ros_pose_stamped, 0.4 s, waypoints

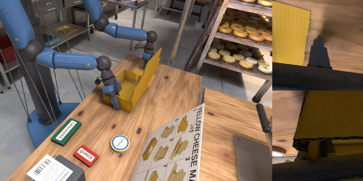R 530 -111 22, 45 -13 -88, 4 99 -12, 19. L 541 312 23, 0 -1 -100, 5 100 -1, 0. Base. Camera 770 -689 643, -20 75 -63, 93 36 13
right_pose: {position: {x: 0.5302, y: -0.1113, z: 0.0221}, orientation: {x: 0.006, y: 0.971, z: -0.063, w: 0.232}}
right_gripper: {position: 0.0194}
left_pose: {position: {x: 0.5411, y: 0.3115, z: 0.0229}, orientation: {x: 0.023, y: 1.000, z: -0.003, w: 0.002}}
left_gripper: {position: 0.0000}
base: {forward: 0.0000, left: 0.0000, turn_left: 0.000}

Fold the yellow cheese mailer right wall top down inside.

right_pose: {position: {x: 0.5305, y: -0.1106, z: 0.0114}, orientation: {x: 0.006, y: 0.968, z: -0.064, w: 0.241}}
right_gripper: {position: 0.0264}
left_pose: {position: {x: 0.5441, y: 0.3113, z: 0.0214}, orientation: {x: 0.021, y: 1.000, z: 0.000, w: 0.000}}
base: {forward: -0.0001, left: -0.0004, turn_left: 0.000}
